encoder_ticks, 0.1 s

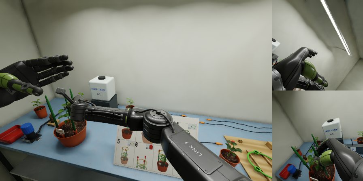R joints 87 -3 -88 59 22 -47 137, 702 167 1124, 48 73 -49, 86 -48 13, 7, tips 15 37 124, 21 59 126, 4 59 125, -10 40 67, -21 39 60. L joints 52 16 2 117 92 -66 66, 400 77 1380, -33 -94 7, -90 29 -34, 96, tips 15 12 123, 21 -106 124, 4 -106 125, -13 -107 122, -28 -104 102. Torso joints 448. Base. Head -18 25. Camera 112 -27 1450, 86 -28 -43, -31 -95 0
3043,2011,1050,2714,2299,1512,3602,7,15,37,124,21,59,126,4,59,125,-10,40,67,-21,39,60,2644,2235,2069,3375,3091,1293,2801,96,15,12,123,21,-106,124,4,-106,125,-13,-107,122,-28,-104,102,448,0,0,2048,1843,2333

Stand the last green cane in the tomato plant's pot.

3043,2011,1050,2715,2299,1512,3602,13,13,31,124,21,66,126,4,65,125,-10,40,67,-21,39,60,2644,2235,2069,3375,3091,1293,2801,96,15,12,123,21,-106,124,4,-106,125,-13,-107,122,-28,-104,102,448,0,0,2048,1843,2333
